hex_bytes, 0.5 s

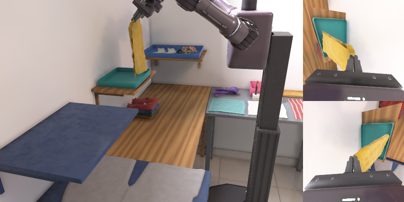R -60 123 1582, -71 71 1, 69 69 -22, 2. L -97 130 1444, -59 70 40, -69 -70 21, 2. Base. Camera 1624, -1 39 92, 100 3 0

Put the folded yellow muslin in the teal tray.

80879685C800800800FFF80A83E82F800800800FFF800800800
